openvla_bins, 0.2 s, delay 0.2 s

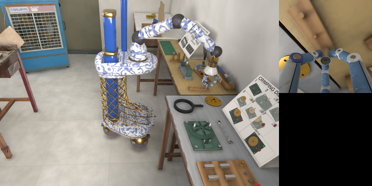R 492 -64 1392, -4 82 56, 86 -25 44, 19, tips 0 -17 145, 15 9 145, -15 8 146. Base. Camera 1572, 4 -82 -57

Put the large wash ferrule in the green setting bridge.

128 120 123 128 128 128 6 128 128 128 128 128 128 128 128 128 128 128 128
